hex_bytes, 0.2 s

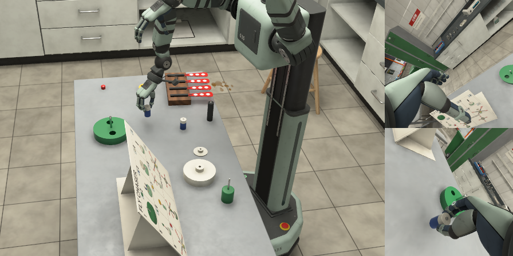R -141 1208 1684, 0 100 0, -76 0 -65, 19, tips 13 21 105, 20 53 106, 5 51 105, -9 35 48. L -98 753 1449, 0 100 0, 90 0 43, 81, tips 13 10 103, 18 -89 104, 3 -89 105, -11 -90 102. Base. Camera 1292, 2 61 79, 100 -4 0

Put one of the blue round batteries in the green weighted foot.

8D29C879C7FC80C7CFF2F8008008008008008008008008008008008007F6801800800800800000800800800800800800800800800800800800800800800
